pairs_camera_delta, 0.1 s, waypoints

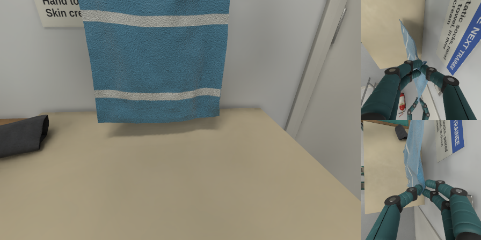R 84 -359 252, -41 64 64, -4 -72 69, 1, tips 0 -5 146, 12 17 144, -12 9 148. L -177 -353 245, 37 64 68, -4 -72 70, 0, tips 0 7 146, 12 -5 146, -12 -7 147. Base. Head -3 29. Camera 1056, 0 -88 -48

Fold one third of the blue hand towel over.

R: position x=+2 y=+46 z=+3 rotation rx=-3.3 ry=+0.3 rz=-0.2 grip=-1 thumb thumb_x=+0 thumb_y=+12 thumb_z=-6 index index_x=+0 index_y=-2 index_z=+0 middle middle_x=+0 middle_y=-15 middle_z=-6 | L: position x=+1 y=+44 z=+2 rotation rx=+1.3 ry=+0.0 rz=+0.0 grip=+1 thumb thumb_x=+0 thumb_y=-13 thumb_z=-6 index index_x=+0 index_y=+9 index_z=-4 middle middle_x=+0 middle_y=+9 middle_z=-4 | base forward=+0 left=-1 turn_left=+0.0 | head pan=+0.8 tilt=-0.1
